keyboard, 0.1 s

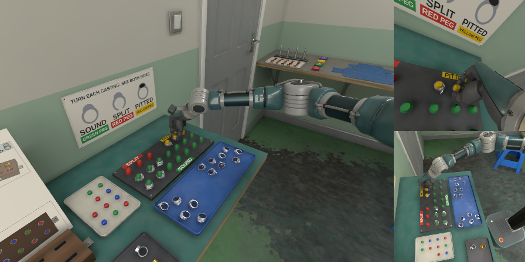R -85 520 757, -13 99 -8, -60 -1 80, 11, tips 15 27 124, 15 63 126, 7 43 71, -9 40 64, -21 40 58. Base. Camera 550, 1 55 84, 100 -1 0

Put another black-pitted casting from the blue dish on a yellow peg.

> x11
